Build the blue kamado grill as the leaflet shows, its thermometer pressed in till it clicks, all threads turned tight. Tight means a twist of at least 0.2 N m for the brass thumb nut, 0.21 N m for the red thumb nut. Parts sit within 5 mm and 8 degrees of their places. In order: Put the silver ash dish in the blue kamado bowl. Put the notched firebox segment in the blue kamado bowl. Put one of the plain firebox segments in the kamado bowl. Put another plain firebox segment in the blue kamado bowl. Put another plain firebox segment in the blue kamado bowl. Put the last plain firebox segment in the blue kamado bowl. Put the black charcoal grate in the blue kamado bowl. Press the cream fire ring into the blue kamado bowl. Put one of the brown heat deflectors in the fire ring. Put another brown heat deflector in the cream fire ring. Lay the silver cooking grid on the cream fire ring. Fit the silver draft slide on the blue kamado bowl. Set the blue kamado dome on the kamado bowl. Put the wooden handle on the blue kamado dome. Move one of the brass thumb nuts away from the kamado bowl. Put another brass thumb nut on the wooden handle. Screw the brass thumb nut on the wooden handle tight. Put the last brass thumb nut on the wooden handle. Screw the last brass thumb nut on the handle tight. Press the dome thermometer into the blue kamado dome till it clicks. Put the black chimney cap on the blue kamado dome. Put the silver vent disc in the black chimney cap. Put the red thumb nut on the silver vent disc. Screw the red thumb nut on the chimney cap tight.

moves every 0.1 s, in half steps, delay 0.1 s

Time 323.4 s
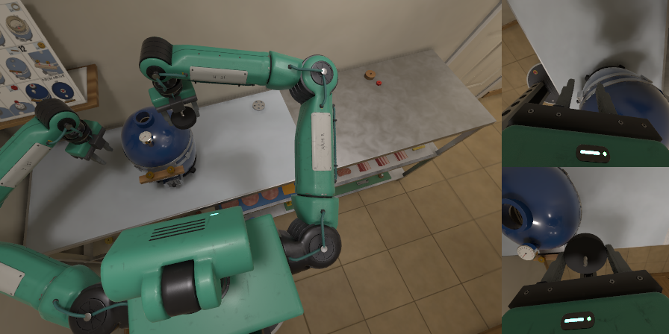C566 R443650361501600500592499539073e537613362 L377676342500600500520500598040e323641268

R398498517502492502500
R408500515502494500500
R420500513500494500500
R432504513500494502500
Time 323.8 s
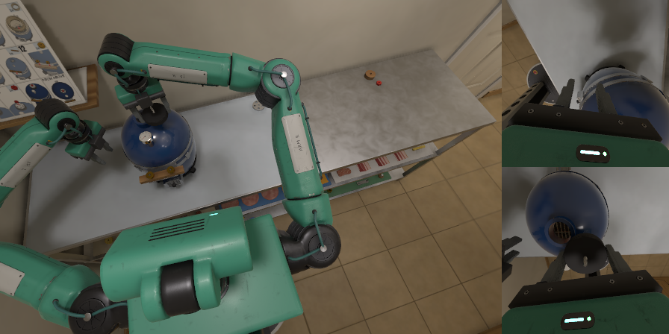C566 R421650364501600500590499543073e514614359 L377676342500600500520500598040e323641268

R438510513502494502500
R454512509502496502500
R480504504
R500498502
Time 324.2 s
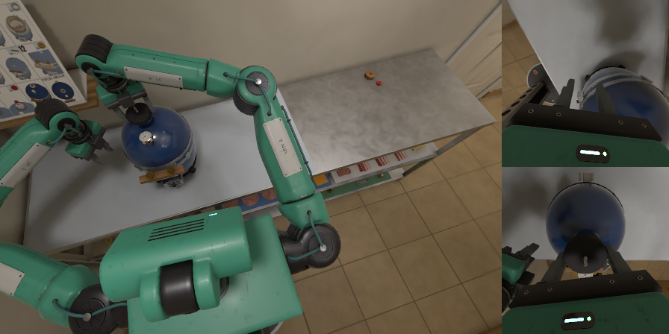C566 R409653366501600501588499547073e500616356 L377676342500600500520500598040e323641268

hold
hold
hold
hold
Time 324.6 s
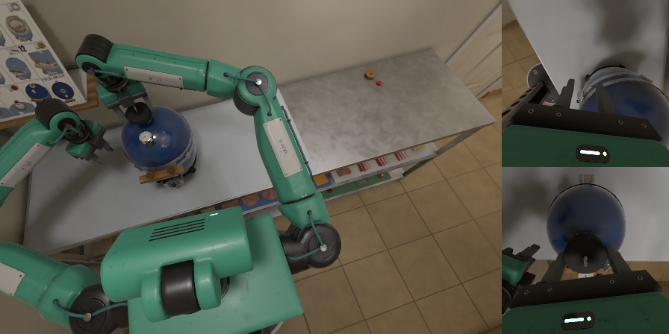C566 R409652366500600501588500547073e500616356 L377676342500600500520500598040e323641268

hold
R506496498
hold
hold
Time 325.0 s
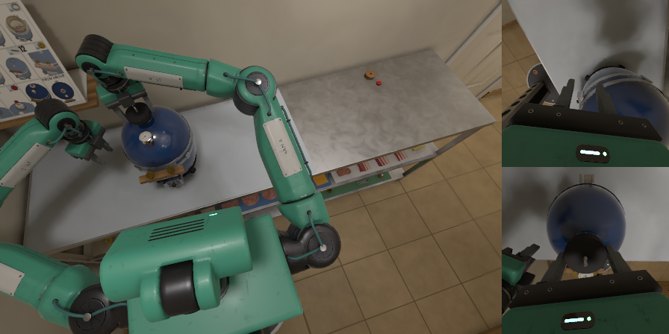C566 R409652366500600501588500547073e500616356 L377676342500600500520500598040e323641268

hold
R502498498
R504502500
R504504502
R504506502498500500500
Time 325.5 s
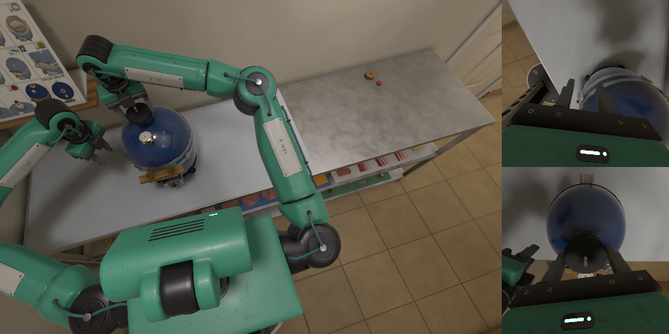C566 R409653366500600501588500547073e500616356 L377676342500600500520500598040e323641268

R504506502
R504506500
R504506500
R504506498
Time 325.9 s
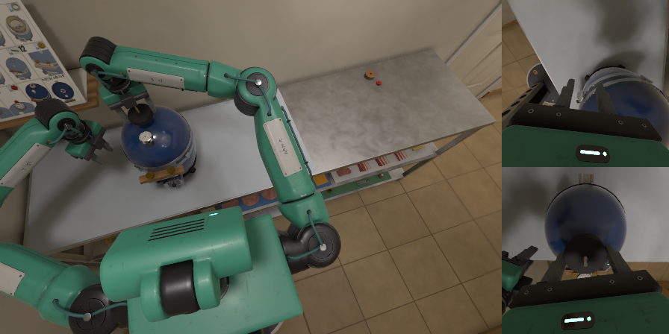C566 R409655367500600500588500547073e500617356 L377676342500600500520500598040e323641268

R504506498
R504508498
R504508498
R502506498
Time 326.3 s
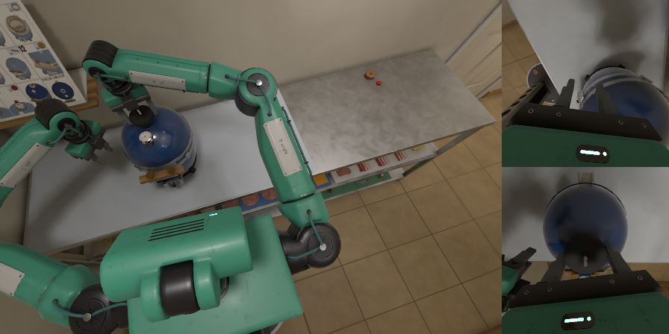C566 R409657367500600500588500547073e501618357 L377676342500600500520500598040e323641268

R502506498
R502508498
R504506498
R504502498
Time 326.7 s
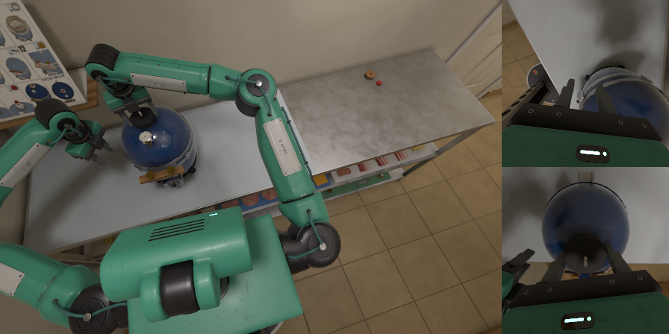C566 R409660367500600500588500547073e501620358 L377676342500600500520500598040e323641268

hold
hold
R504496498500500500500
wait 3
R502498498500500500527
hold
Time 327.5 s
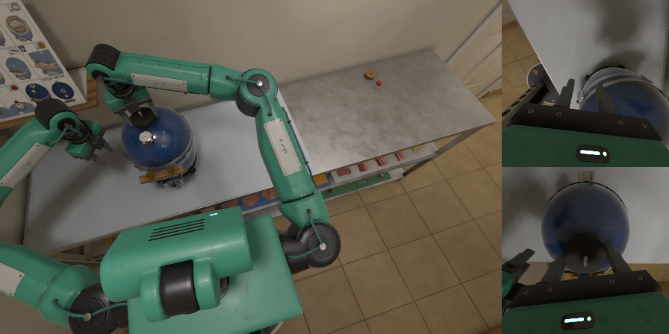C566 R410660367500600499588500547073e501620358 L377676342500600500520500598040e323641268

hold
hold
R504492498
R504478498
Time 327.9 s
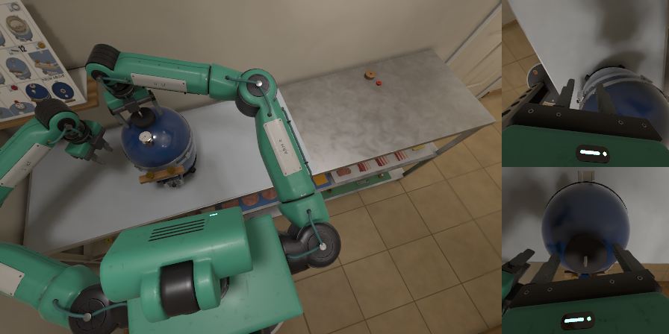C566 R409660367500600499588500547100e501620358 L377676342500600500520500598040e323641268

R504458498
R504432498500504500500
R518422502500506500500
R554436509500510500500e540462497
